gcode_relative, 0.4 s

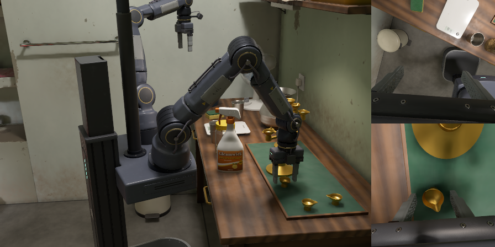R 437 -332 43, -1 0 -100, 97 -24 0, 63. L 372 416 430, 0 0 -100, 0 -100 0, 110. Base. Camera -373 -1369 727, 36 87 -34, 92 -39 -3

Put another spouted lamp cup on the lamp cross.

T1 G91 G1 X-0.2 Y0.3 Z-7.9
